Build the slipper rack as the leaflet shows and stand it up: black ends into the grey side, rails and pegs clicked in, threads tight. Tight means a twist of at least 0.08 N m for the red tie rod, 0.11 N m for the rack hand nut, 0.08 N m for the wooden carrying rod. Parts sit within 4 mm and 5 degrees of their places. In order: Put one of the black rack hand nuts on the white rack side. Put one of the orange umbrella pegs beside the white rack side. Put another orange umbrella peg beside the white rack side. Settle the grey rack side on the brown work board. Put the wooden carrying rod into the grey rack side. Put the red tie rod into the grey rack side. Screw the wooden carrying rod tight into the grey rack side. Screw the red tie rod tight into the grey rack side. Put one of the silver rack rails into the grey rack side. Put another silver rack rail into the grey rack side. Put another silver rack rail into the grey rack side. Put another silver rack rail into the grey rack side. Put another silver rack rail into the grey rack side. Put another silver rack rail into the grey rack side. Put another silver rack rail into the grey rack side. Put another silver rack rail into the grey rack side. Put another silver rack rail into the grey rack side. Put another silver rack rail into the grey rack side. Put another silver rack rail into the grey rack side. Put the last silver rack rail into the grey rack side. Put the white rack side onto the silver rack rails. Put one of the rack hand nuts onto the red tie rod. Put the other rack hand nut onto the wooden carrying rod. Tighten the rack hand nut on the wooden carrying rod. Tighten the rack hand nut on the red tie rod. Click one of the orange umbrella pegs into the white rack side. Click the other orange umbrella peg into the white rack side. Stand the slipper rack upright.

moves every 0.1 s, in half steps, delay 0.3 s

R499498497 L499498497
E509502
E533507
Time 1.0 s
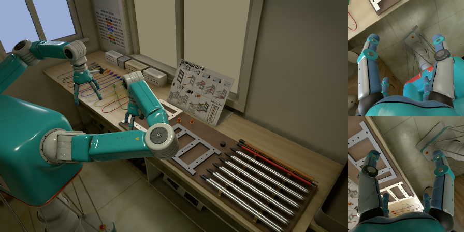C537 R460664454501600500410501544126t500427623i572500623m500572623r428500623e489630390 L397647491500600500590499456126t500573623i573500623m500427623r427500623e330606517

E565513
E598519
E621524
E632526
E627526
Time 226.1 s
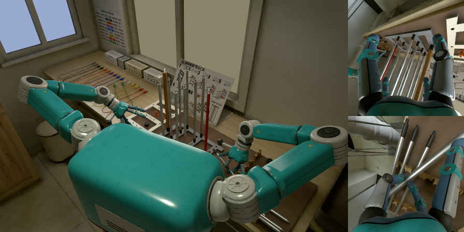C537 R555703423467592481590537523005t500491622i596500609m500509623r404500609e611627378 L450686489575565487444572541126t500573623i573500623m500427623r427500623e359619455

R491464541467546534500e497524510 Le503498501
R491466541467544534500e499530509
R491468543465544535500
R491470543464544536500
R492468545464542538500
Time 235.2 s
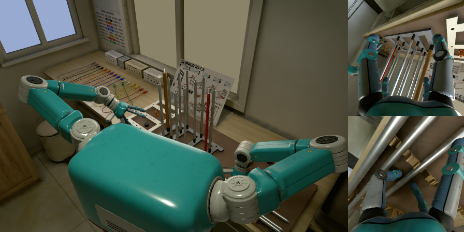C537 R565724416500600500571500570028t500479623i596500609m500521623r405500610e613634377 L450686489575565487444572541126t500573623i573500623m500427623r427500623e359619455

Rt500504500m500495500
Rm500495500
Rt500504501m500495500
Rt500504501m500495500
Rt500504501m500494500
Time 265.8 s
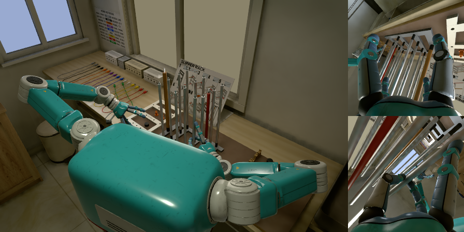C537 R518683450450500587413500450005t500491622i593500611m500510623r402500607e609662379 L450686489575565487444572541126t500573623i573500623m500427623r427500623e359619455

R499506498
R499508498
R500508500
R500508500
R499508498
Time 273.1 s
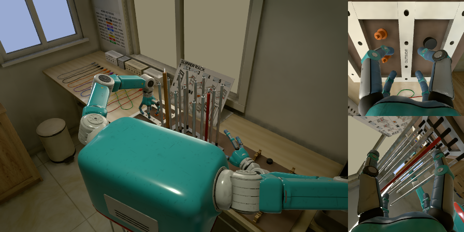C537 R552687444451501587413500451126t500427623i573500623m500573623r428500623e624652354 L459718549500600500500500400068t500540624i541500623m500459623r459500623e414641496

L499524498
L499516498t500495500i496500500m500504500r504500500
Lt500487500i488500500m500512500r512500500
Li488500500m500512500r512500500
L497502499t500487500i488500500m500513500r512500500
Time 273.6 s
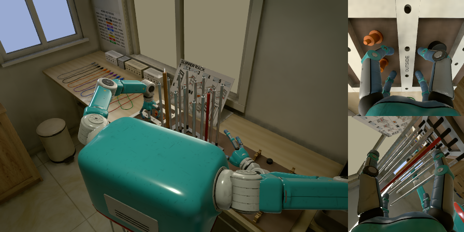C537 R552687444451501587413500451126t500427623i573500623m500573623r428500623e624652354 L459726549500600500500500400067t500540624i541500623m500459623r459500623e416646496

Lt500500499i487500500m500512500r500500499
Li487500500m500506500
Lt500491497i492500497m500508497r509500497
Lt500478492i480500491m500521489r526500490
Lt500468485i468500481m500534479r540500479
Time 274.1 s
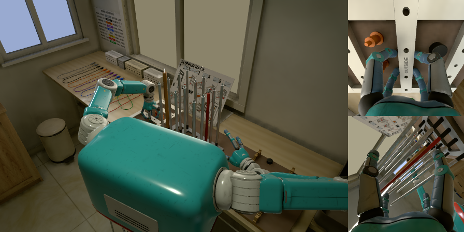C537 R552687444451501587413500451126t500427623i573500623m500573623r428500623e624652354 L460726549501600500500500400044t500530624i532500624m500472624r469500623e416646496

Lt500468483i467500480m499538475r540500476
R503498501498502501500t500505500i496500500m500496500r504500500 L496498499m499538475
R514504510487508506500t500512500i488500500m500488500r512500500 L497486499m499537475
R528510520477514512500r512500500 L497472499m499537475
R548518528462518517500t500510499i490500499m500490499r511500499 L500452500t500471484m499537475
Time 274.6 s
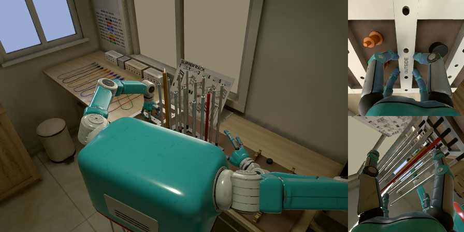C537 R552687444451502587413499451126t500427623i573500623m500573623r428500623e624652354 L460726549500600500500500400038t500526623i526500622m500474623r473500622e416646496

R568526532451518519500t500507499i490500499m500490499r511500499 L500438500m498537475
R582530529447510518500t500506500i489500500m500489500r511500500 L494422500502494499500m498537475
R590532522443502517500t500505500i488500500m500488500r512500500 L489412499500486500500m498537475
R596532514444496509500t500506500i487500500m500488500r513500500 L483398499500478500500m498537475
R596532508446490502500t500507500i488500500m500488500r512500500 L477386500502472499500m498538475
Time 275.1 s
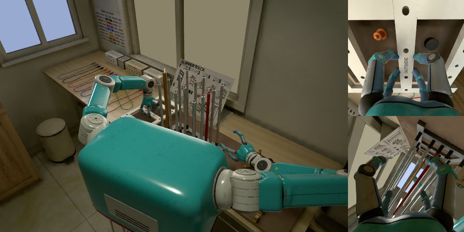C537 R565693452461525589409474467101t500442623i557500623m500557623r445500623e624646355 L459716549500600500501500400038t500526623i526500622m500475623r473500622e414642496

R590532503447488495500t500508500i488500500m500488500r512500500e498478530 L472378497502468499500m497538475
R578532501449488488500t500508500i488500500m500488500r512500500 L470378491500466500500m497538474
R570532500451490481500t500509500i488500500m500488500r512500500 L469378489502464499500m497538475
R559528501454492476500t500509500i490500500m500490500r505500500 L470378485502462499500m497538475e473442477
R551524502454496471500t500512500i495500500m500495500r505500500 L471376478500460500500m497538475e476444474
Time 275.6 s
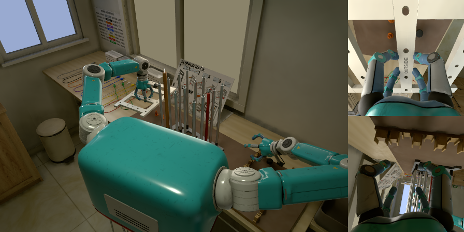C537 R590703455456564563412457481074t500452623i540500623m500540623r461500623e624637357 L453687548500600500525500403038t500526623i526500622m500475623r473500622e407627494

R542522500456498469500t500512500i496500500m500496500r503500500 L471378472500460500500m497538475e479450475
R536522500457500466500t500504500r502500500 L476380466502460499500i468501481m496538474e479452475
R532520502460504463500t500507498i486500496m500486496r514500496 L482380460502458499500m496538475e483454474
R526516502465504465500t500503500i499500500m500499500r501500500 L491384450502456499500i468501482m496538474e487456475
R518514498471504472500t500509498i490500497m500490497r510500497 L502390442502458499500m496538474e492458475
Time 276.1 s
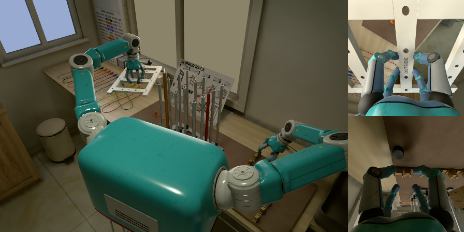C537 R605712455473593526404474492048t500468623i529500623m500529623r471500623e620630375 L445655543500600500559500419038t500526623i526500622m500475623r473500622e400612488

R512508498483502481500t500517494i482500491m500482491r519500491 L519398432502460499500m496538474e499458477
R506504498490502489500t500500501i505500501m500505501r496500501 L536412426502464499500t499471484i469501482m496538474e506462481
Rr491500503 L558426421502470499500t499471484m496538474e518464485
R499498498499500498500 L575442424502474499500t499471484m496538474e532466489
Rt500496501 L587458428500476500500t499471484m496538474e547468495
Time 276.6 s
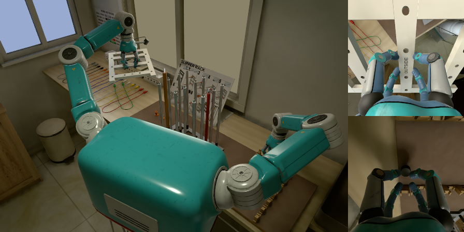C537 R612716455498600501400498499020t500480620i514500618m500514618r486500618e613626392 L446627528501600500586500448038t500526623i526500622m500475623r473500622e397600481

L597470431500478500500t499471484m496538474e558470497
L605480435501480502500t499471484m496538474e568472496
L606488440501480502500t499471484i469501483m495538474e578474494
L608492444500480500500t499471484m495538474e582478493
L608496444500482500500t499471484i470501483m495538474e587482489
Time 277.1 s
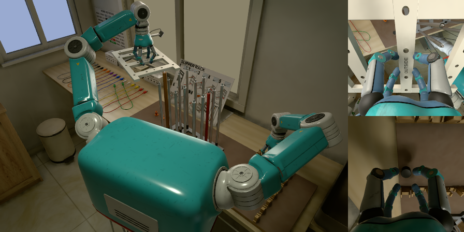C537 R612717455500600500400500500042t500472623i527500623m500528623r473500623e612626393 L469615508501600500595500470038t500526623i526500622m500475623r473500622e407591479

L608500444500482500500t499471484m495538474e590486486
L608504446502482499500m495538473e593490481
L598506452502484499500t499471484m495538474e586494479
L579510460502486499500t499471484m495538474e571500480
L552512472502492499500t499471484m495538474e546504486
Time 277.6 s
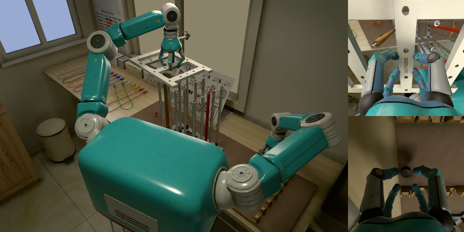C537 R612716455500600500400500500042t500472623i528500623m500528623r473500623e612626393 L499615493500600499599500488038t500526623i526500622m500475623r473500622e430586476

L528512482500496500500t499471484i470501484m495538473e523504494
L510508492500498500500t499471484m495538473
L501502497t499471484i471501484m495538473
Lt499471484m494538473
Lt499471484m494538473
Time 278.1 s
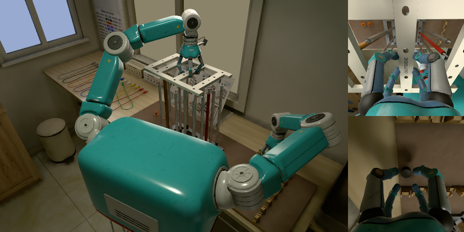C537 R612716455500600500400500500042t500472623i528500623m500528623r473500623e612626393 L516620485500600499600500498038t500526623i526500622m500475623r473500622e447586472

Lt499471484m494538473
Lt499471484m494538473
Lt499471484m494538473
Lt499471484i472501485m494538473
Lt499471484m494538473
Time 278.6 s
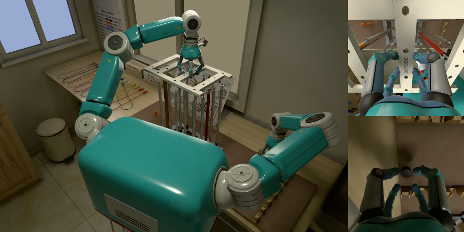C537 R612717455500600500400500500042t500472623i528500623m500528623r473500623e612626393 L516620485500600500600500498038t500526623i526500622m500475623r473500622e447586473

Lt499471484m494538473
Lt499471484m494538473
Lt499471483m494538472
R499498498 L499496496t499471483m494538472
R497506499 L500500494503502501500t499471484m494538473
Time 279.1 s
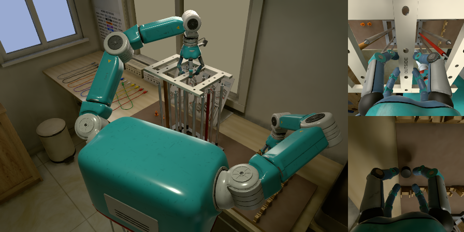C537 R612717455500600500400500500042t500472623i528500623m500528623r473500623e612626393 L516620485500600500600500498038t500526623i526500622m500475623r473500622e447586473

R496516499 L501506491503504501500t499471484m493538472
R496526499 L501512491t499471484m493538472
R497532499 L499514496t499471484i473501486m493538472
R497528499 L497508499t499471484m493538472
R497518499t500504500i497500500m500496500r504500500 L499502498t499471484m493538472
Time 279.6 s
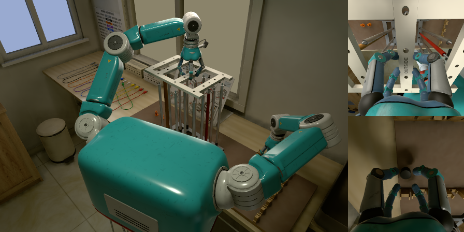C537 R612719455500600500400500500042t500472623i528500623m500528623r473500623e611627394 L516622484500600500600500496038t500526623i526500622m500475623r473500622e447586473

Rt500512500i489500500m500489500r512500500 L499500496t499471484m493538472
R499500498i489500500m500488500 L499502496t499471484m493538472
Rm500491500r508500500 L499502496t499471484m493538472
Rt500508496i489500495m500488495r512500495 L499502498t499471484m493538472
Rt500517490i476500486m500475485r525500485 L499504498t499471484m493538472
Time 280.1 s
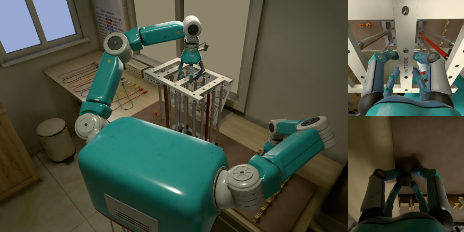C537 R611725455500600500400500500031t500479623i523500623m500523623r478500623e611632396 L516625484500600500600500496038t500526623i526500622m500474623r473500622e446587474

Rt500525482i465500473m500465472r535500472 L497504499t499471484i474500487m493538472
Rt500525482i465500473m500464471r535500471 L497500497t499471484m493538472
Ri466500474m500465473r535500473 Lt499471484m493538472
Rt500524483 Lt499471484m492538472
R499494498t500524484r534500474 Lt499471484m492538471
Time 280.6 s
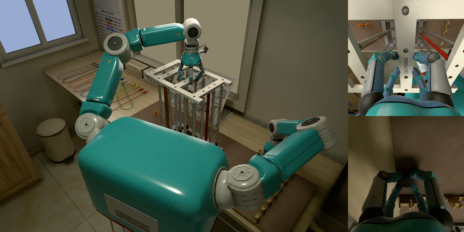C537 R611726455500600500400500500019t500484622i517500622m500517622r484500622e611632396 L516627485500600500600500496038t500526623i526500622m500474623r473500622e446588475

R499482498 Lt499471484m492538471
R499468498 Lt499471484m492538471
R499462498 Lt499471484i475500487m492538471
R499464498 Lt499471485m492538472
R499478498 L499496498t499471485i475500488m492538472r538500477
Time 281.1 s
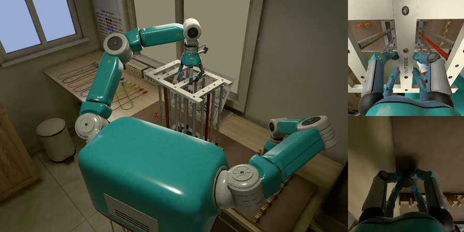C537 R611723455500600500400500500019t500485622i517500622m500517622r484500622e611631396 L516627484500600500600500496038t500526623i526500622m500474623r473500622e446588475

R499490498 Lt499471485m492538472
Lt499471484m492538471
Lt499471484m492539471
Lt499471484m492539471
L499498498t499471484m492539471
R499498498 L499502498500500500500t499471484m492539471
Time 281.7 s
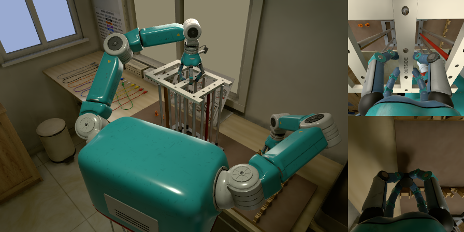C537 R611718455500600500400500500019t500485622i517500622m500517622r484500622e612627394 L516628484500600500600500496038t500526623i526500622m500474623r473500622e446588475

L499506498t499471484i476500488m491539471
L497506497t499472484m491539471
L497506497t499472484m491539471
L499506498t499471484m491539471
L499504498t499471484i476500489m491539471
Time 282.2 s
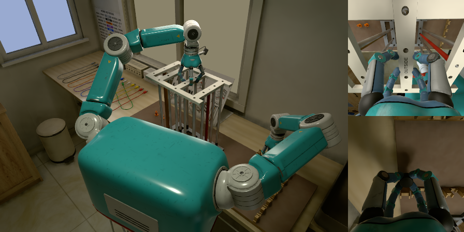C537 R611718455500600500400500500019t500485622i517500622m500517622r484500622e612627394 L516629485500600500600500496038t500526623i526500622m500474623r473500622e446588475

L499504498t499472484m491539471
L499500496t499472484m491539471
L499500498500500500500t499478489i482500492m495534478r530500485
L499500498t500492497i493500498m497512495r511500496
Lt500501500i501500500m500499500r499500500
Lt500502500i502500500m500498500r498500500
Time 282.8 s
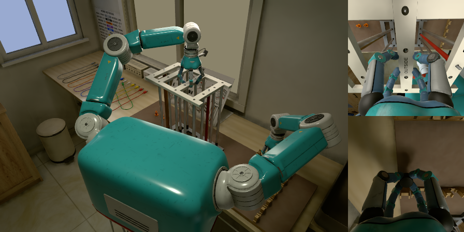C537 R611718455500600500400500500019t500485622i517500622m500517622r484500622e612627394 L516631484500600500600500496038t500526623i526500622m500474623r473500622e445589476

Lt500503500i503500500m500497500r497500500
Lt500503500i504500500m500496500r497500500
Lt500509500i509500500m500491500r491500500
Li510500500m500490500
Lt500505500i505500500m500493500r495500500
Lm500498500
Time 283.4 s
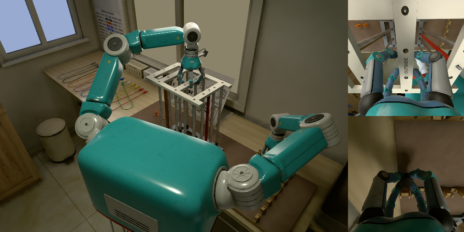C537 R611718455500600500400500500019t500485622i517500622m500517622r484500622e612627394 L516631485500600500600500496047t500530623i531500623m500470623r469500622e445589476

hold
L499486498
R497494499500496500500 L499476498
R489476499501478502500 L499464496
R480454503499454504500 L499458496
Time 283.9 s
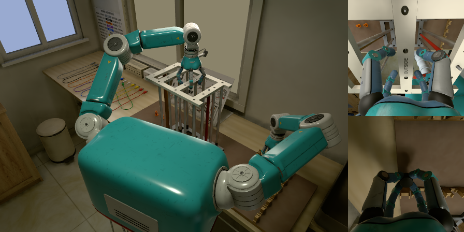C537 R611718455500600500400500500019t500485622i517500622m500517622r484500622e612627394 L516631485500600500600500496060t500537623i537500623m500463623r463500622e445589476

R472432503499432504500 L497460497
R465420503500416506500 L494470502500498500500t500496500i497500500m500504500r503500500
R463414504500408506500 L477478520499490498500t500495500i490500500m500505500r510500500
R461412503498406507500 L456480538499482498500t500495500i494500500
R457408504500404506500 L433478559499474498500t500495500m500505500r504500500e446494510
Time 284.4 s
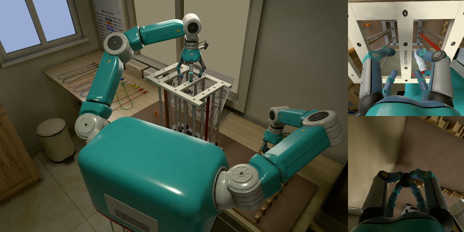C537 R607707456497600499408497460019t500485622i517500622m500517622r484500622e612623392 L516622484500600500600500496060t500537623i537500623m500463623r463500622e446587474

R457408504500402506500 L416478571499466496500t500495500i496500500m500505500r503500500
R458408502500402506500 L408480576499462496500t500499500i499500500m500501500r501500500
R458412502502404506500 L404488577499460498500t500492498i488500497m500511497r512500497
R458414500502404506500e485470505 L406500577499458498500t500499500i498500500m500502500r501500500
R456410500502402506500e480468509 L405512575499454498500t500492498i490500497m500511497r509500497
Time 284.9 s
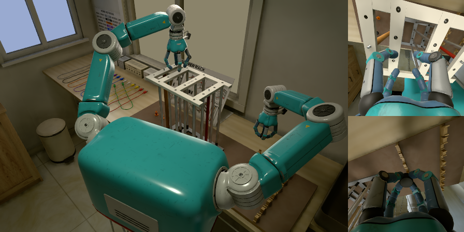C537 R596683457495600495476494403019t500485622i517500622m500517622r484500622e611615390 L500617499503600499598497519045t500529623i530500623m500470623r471500623e435586476

R454410501503402508500e480474511 L408532571499452498500t500502501i504500502m500497502r496500502
R456414500502404506500e481478513 L416550564497452499500
R456416500502404506500e478476516 L432572555498452501500i505500502m500495502
R454418501502404506500e475476515 L446588546499452503500r497500501
R449418500504402505500 L457602536498454505500t500501500
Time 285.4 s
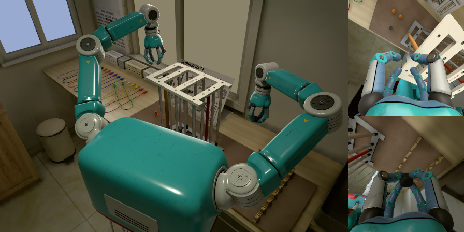C537 R583659457496600492564497423019t500485622i517500622m500517622r484500622e606607391 L475622520506600499581496559034t500524622i524500622m500476622r477500622e417590480

R448420501504402505500 L467612526498456505500
R448426503504404505500 L476616517499458504500e481532513
R447430505504404505500e462468517 L481620513499458504500e490530514
R443436507504404505500e452456514 L486618507499460503500e495534516
R437442509504402505500e449462517 L487620505499460503500e498538518
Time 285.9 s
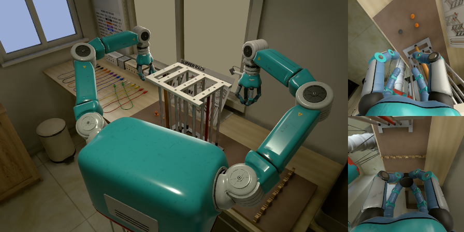C537 R570637457499600493600501505019t500485622i517500622m500517622r484500622e599601396 L462649531503600498547500588041t500527623i527500623m500473623r473500623e406600484

R432450512504402505500e446468521 L486622503501460502500e502540518
R430460518503404503500e447478524 L489620499503460501500
R424468519505404502500e444482528 L490622495503460501500
R423476522506406504500e444488528 L488618496503462501500
R431484521503416503500m500465472e450498528 L488606496503466501500
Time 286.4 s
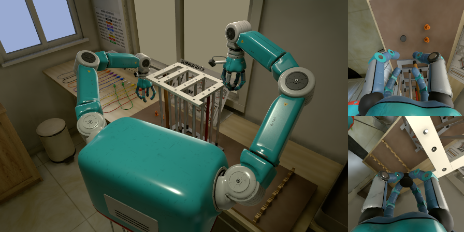C537 R553622460500600496556503583019t500485622i517500622m500517622r484500622e586592401 L458684534501600498510502599041t500528623i527500623m500473623r473500623e405609488

R444494517503432503500e462506526 L492590494503472501500
R463502510503456501500 L494562496502480499500
R480506503503476501500 L496536495502488499500
R489506499 L497514497
R497504499500498500500
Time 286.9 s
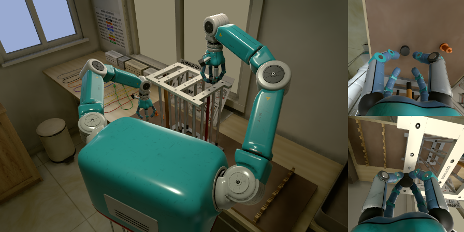C537 R535618466500600499483501599019t500485622i517500622m500517622r484500622e572589408 L456714533500600499478501598041t500528623i527500623m500473623r473500623e409621493

L499496498500500500500
hold
hold
hold
hold
R497510492
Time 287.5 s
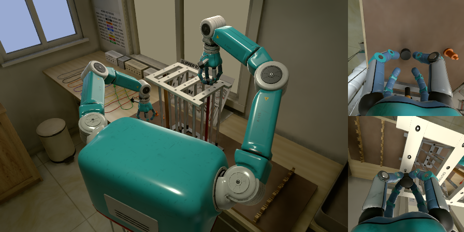C537 R534620466500600500476500597019t500485622i517500622m500517622r484500622e571591410 L456717533500600500474500597041t500528623i527500623m500473623r473500623e409623494

R498522488
R499520490
R498512494
R497508499
R499506498
R500504500
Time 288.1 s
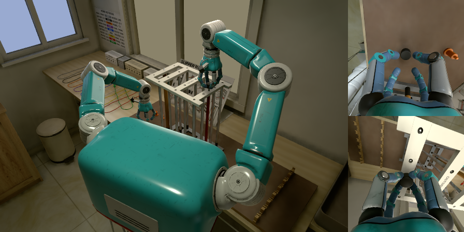C537 R534624465500600500476500597019t500485622i517500622m500517622r484500622e574592409 L456717533500600500474500597041t500528623i527500623m500473623r473500623e409623494

hold
R497498499
R495498498
R496498495
R500496494 L499498498
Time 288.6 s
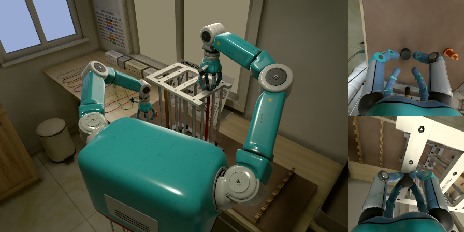C537 R534626465500600500476500597019t500485622i517500622m500517622r484500622e575593410 L456717533500600500474500597041t500528623i527500623m500473623r473500623e409623494

L497506499
R503496497 L496516499
R502498499 L496526499
R499498503 L497530497
R497502499 L497526497
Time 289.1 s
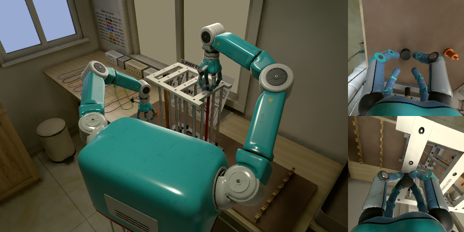C537 R534626465500600500476500597019t500485622i517500622m500517622r484500622e575593409 L455718533500600500474500597041t500528623i527500623m500473623r473500623e409624494

R497504497 L497518499t500496500i496500500m500505500r504500500
R499502496 L500508500t500488500i488500500m500513500r512500500
Li488500500r512500500
Rt500523485i466500473r533500475 Lt500496499i495500498m500505498r505500498
Lt500490495i483500492m500517491r517500492
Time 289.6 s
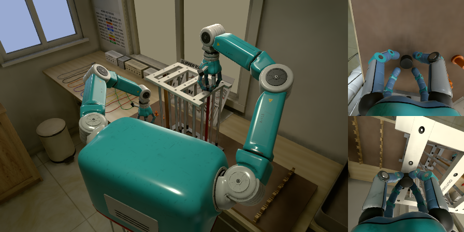C537 R534627465500600500476500597019t500484622i517500622m500517622r484500622e575593410 L455725533500600500474500597040t500527623i527500623m500473623r473500623e411628495

Lt500480487i471500480m500530479r529500480
L499494498t500474483i464500473m500537472r536500473
L499486498m500535473r534500474
L499478498i466500474
L499466498m500534474
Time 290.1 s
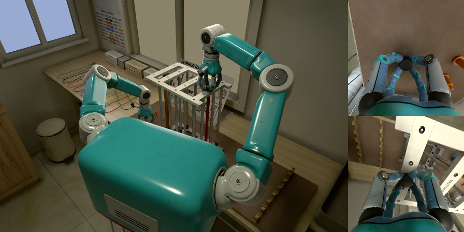C537 R534627465500600500476500597019t500484622i517500622m500517622r484500622e575593410 L455726533500600500474500597021t500517622i517500622m500483622r483500622e411629495

L499458498
L499460498
L500466500500498500500
L505454502499490503500
L510436505495480504500
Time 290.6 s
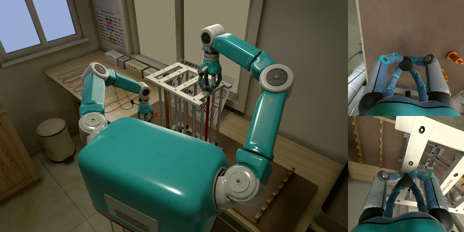C537 R534627465500600500476500597019t500484622i517500622m500517622r484500622e575593410 L455719533500600500474500597019t500517621i517500622m500484622r484500622e409625494

L515412507493472504500
L518392509494466506500
L521382506494462506500e521452488
L521380506496458506500e525448485
L520378504495458504500
